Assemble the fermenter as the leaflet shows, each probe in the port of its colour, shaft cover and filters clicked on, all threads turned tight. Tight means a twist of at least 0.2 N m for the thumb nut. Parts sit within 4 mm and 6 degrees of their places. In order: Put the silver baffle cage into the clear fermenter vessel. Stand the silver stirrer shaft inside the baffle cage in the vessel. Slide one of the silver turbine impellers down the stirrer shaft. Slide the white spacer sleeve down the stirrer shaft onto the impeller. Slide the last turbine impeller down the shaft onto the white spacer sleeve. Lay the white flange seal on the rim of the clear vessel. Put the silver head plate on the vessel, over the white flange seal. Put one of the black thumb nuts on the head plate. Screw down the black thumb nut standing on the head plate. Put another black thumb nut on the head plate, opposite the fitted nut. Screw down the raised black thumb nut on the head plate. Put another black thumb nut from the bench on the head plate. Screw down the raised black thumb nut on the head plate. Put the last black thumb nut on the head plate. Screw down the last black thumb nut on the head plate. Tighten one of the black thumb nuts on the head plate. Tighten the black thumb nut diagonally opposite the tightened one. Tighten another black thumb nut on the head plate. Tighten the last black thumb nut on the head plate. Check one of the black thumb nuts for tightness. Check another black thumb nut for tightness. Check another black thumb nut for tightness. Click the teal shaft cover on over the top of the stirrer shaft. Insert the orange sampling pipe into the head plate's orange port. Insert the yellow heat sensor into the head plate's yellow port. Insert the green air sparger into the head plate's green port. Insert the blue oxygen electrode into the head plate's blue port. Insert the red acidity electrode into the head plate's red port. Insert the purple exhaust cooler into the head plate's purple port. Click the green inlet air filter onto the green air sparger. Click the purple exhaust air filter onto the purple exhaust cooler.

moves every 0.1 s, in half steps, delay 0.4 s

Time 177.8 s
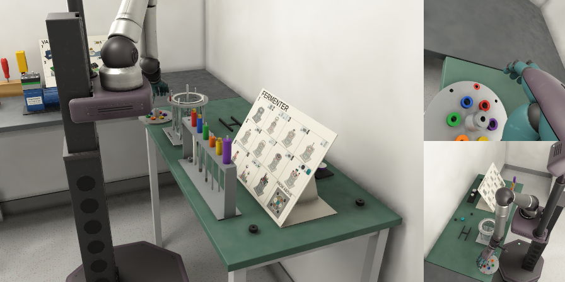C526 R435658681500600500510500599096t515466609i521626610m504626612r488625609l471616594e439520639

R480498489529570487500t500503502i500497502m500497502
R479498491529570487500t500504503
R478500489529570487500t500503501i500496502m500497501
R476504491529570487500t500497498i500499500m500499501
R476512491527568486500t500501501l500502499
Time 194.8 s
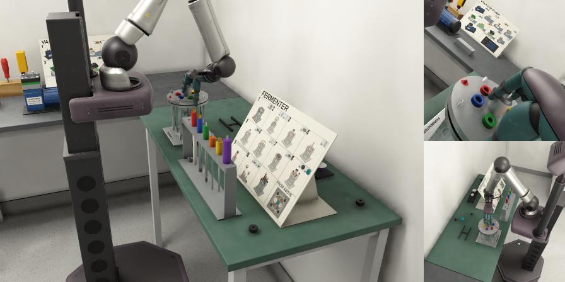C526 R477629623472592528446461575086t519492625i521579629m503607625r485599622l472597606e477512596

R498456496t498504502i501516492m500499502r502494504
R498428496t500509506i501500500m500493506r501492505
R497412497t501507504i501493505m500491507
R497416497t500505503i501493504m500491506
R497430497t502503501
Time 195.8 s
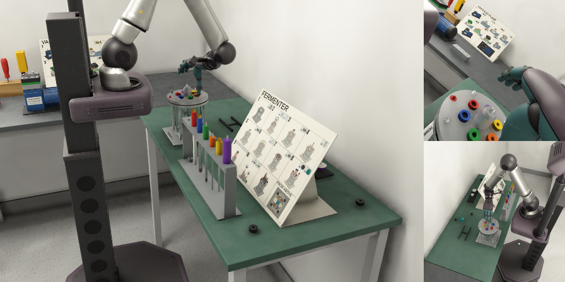C526 R478616623472592528446461574096t516479618i521614619m504616620r488615617l472612596e467504593

hold
Rt501500500i499500500m500498501
Rt500501502i498498502m500483502r500491503l500498502
Rt499504503i496495503m500453492r499464501l501478510
Rt497508504i495492504m501439469r501435479l505444504
Rm502451456r502438455l507431475
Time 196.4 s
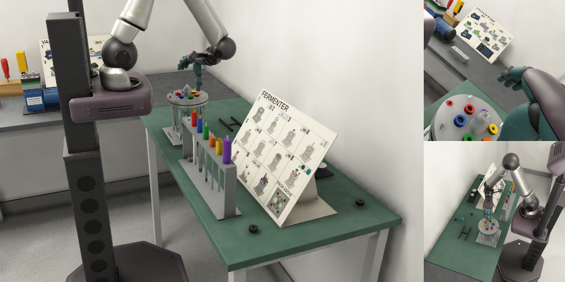C526 R478613623472592528446461575096t518480618i521614619m504615621r488615617l472612596e464502592

Rm502476464r502465452l505453454
Rm501493482r501490474l502483462
Rm501498494r501499489l500499485
Rr501500495l501500498
Rm500500499r500501497l501500498 B500496500
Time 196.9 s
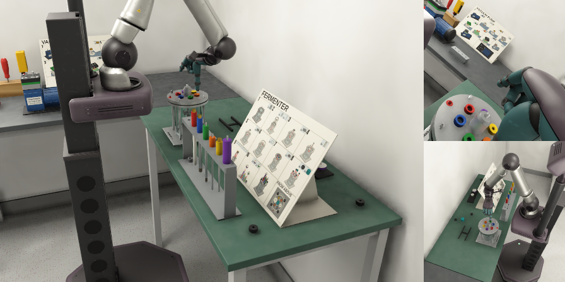C526 R478613623472592528446461575075t516487623i516607623m505547586r489544586l478545589e464502592

Rr500500498 B500486500
B500472500
Rl500500499 B501458500
Rl500500499 B501447500
B501440500
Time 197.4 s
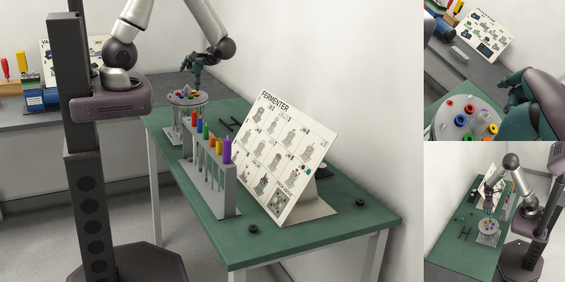C526 R478613622472592528446461575072t515488623i516606624m506544575r490541567l479539562e464502591

B500439500
B500441500
B501448500
B501458500
R499500502 B501471500
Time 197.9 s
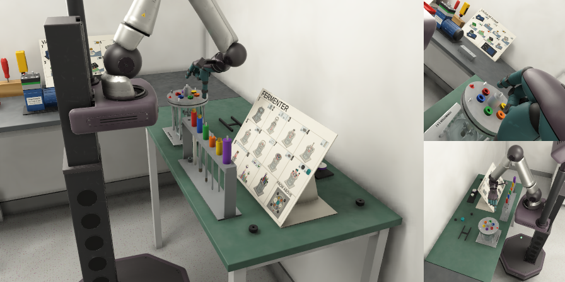C526 R486613597472592528446461575072t515488623i516606624m506544574r490540566l479539560e471502570

B500485500
hold
hold
hold
hold
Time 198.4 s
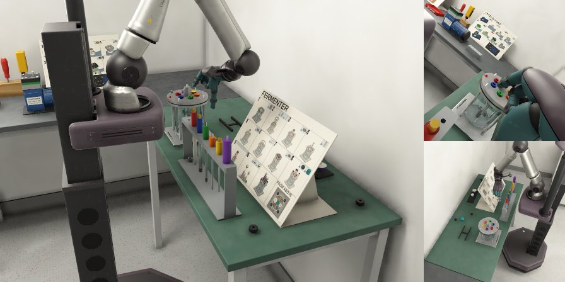C526 R493613575472592529446460574072t515488623i516606624m506544574r490540566l479539560e479502546

hold
hold
hold
hold
hold
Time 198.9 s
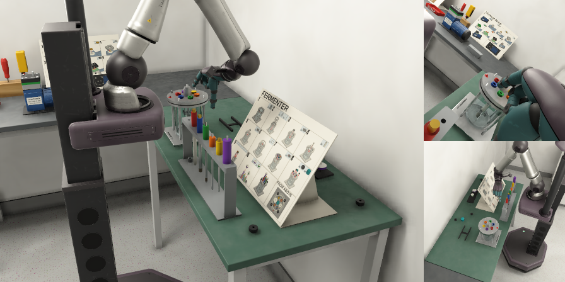C526 R492613576472592528446461574072t515488623i516606624m506544574r490540566l479539560e479502545

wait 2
R507484504497508500500t500506502i500493502
R518474512494518501500t500517502i500483502
R537484525492536501500t500516501
R552504538487552500500i500489500
R564522545483562502500t499508499i499490499
R570532550483568502500t499512500i499489500
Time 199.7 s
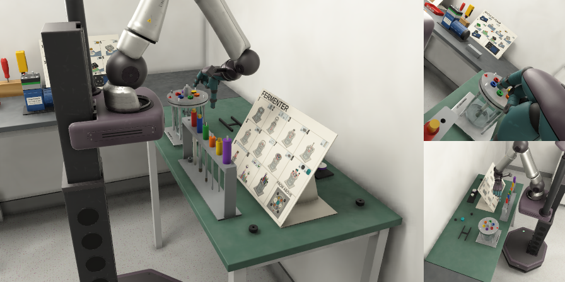C526 R493612576472592528448461576067t515491624i516602625m506544574r490540566l479539560e479502545

R572536551482570500500t500513500i500488500
R573536550482572500500t500511500i500495500
R573536550482572500500t500502500i500495500
R573536550482572500500t500502500
R573538553482572500500i500496500
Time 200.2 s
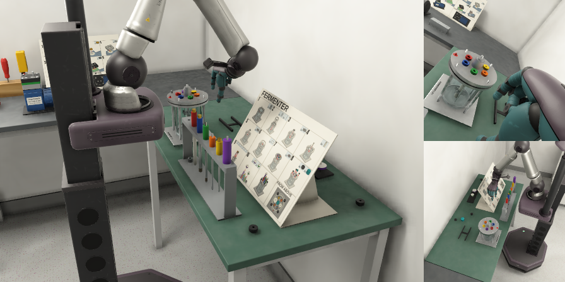C526 R504614584481594527478469592035t514512625i515580625m506544574r490540566l479539560e476501545

R573538553482572500500t501511498i501488498m500500498r500500498l500501498
R573538553482572500500t500501500i500499500m500499500r500500501l500501500
R573538553482572500500t500499500i500503500m500500501r500500501
R573542553479570501500m500500501r500500501l500500501
R572548554479570501500
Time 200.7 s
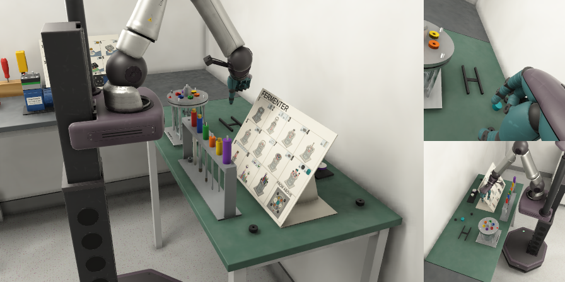C526 R519622594492597521524481595024t515519624i515573625m506544574r490540566l479539560e475502550

R571564553480570502500
R569580552482570500500
R561600545483562499500
R551616539486552499500
R535622526488536498500e488622643
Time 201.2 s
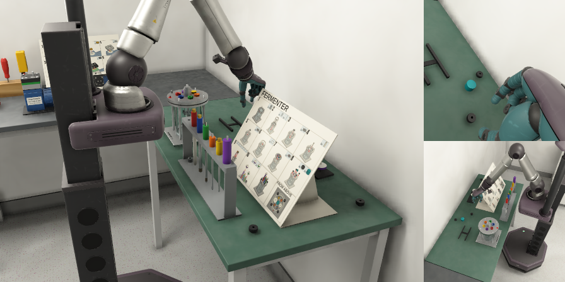C526 R534630605498599510565493576023t515520624i515573625m506543574r490540566l478539560e476505559

R523620516493522499500e491622622
R512602507497512497500e492602592
R506576502e495578563
R501546498e495548537
Re496528520
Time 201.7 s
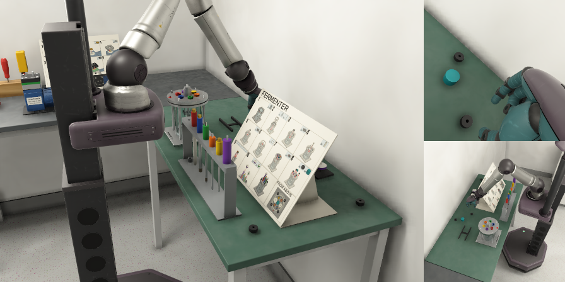C526 R545650613499600501588500548023t515520624i515574625m506543574r490540566l478539560e477522583

hold
hold
hold
R498514499
R498530499
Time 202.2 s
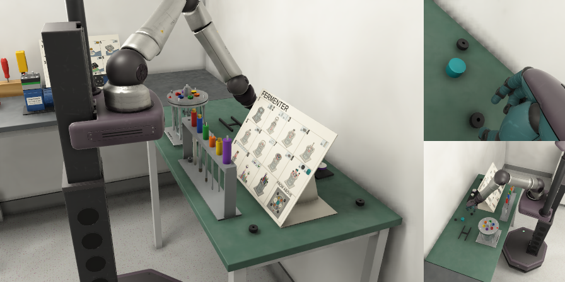C526 R546663613500600500589500545023t515520624i515574625m506543574r490540566l478539560e476536595

R498544499
R500548497t500505500i500496500
R500544497
R500536497500500500500t500505500i500496500
R498524499t500504500i500496500
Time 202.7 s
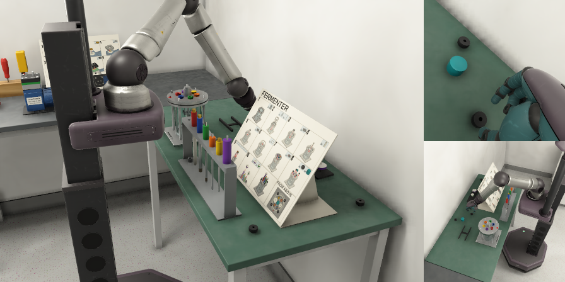C526 R546665614500600500589500545023t515520624i515574625m506543574r490540566l478539560e476538597

Rt500504500i500496500
Ri500496500
Rt500504500i500496500
Rt500501500i500498500
Rt500504499i500495499m500500499r500500499l501500499
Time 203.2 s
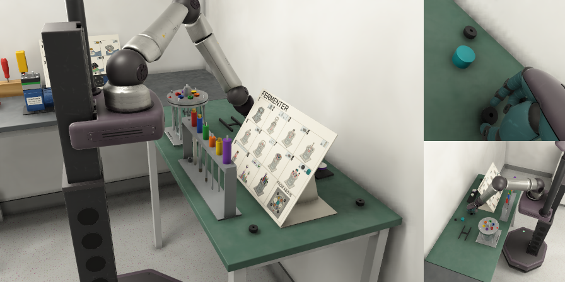C526 R546673614500600500589500545014t515527624i515568625m506543574r490540566l478539560e477546600

Rt501509497i501490497m500500497r500500497l501500497
Rt501514496i502486496
R498494496i502487496m500500497r500500497l501500497
R494474498500498500500i502487496m500500497r500500497l500500498
R487448500500496500500m500500497l500500498
R462422505500486500500t501514496m500500497r500500497l500500498e473424473
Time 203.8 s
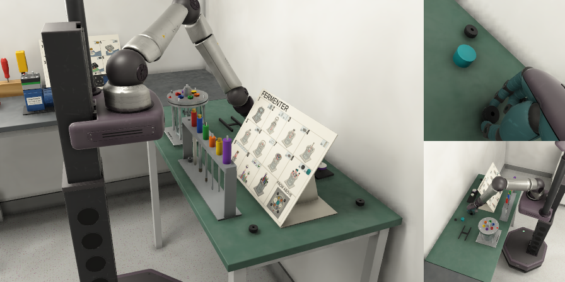C526 R546673614500600500589500545010t515529624i515565625m506543572r490540564l479539558e477547601

R433406512500476500500m500500497l501501498e455404466
R407398519500466500500m500500497r500501497l500501498e441394459
R393396523500462500500e435390449
R384396524500460500500m500500497r500501498l500500498e436390439
R382396524499458502500e439392426
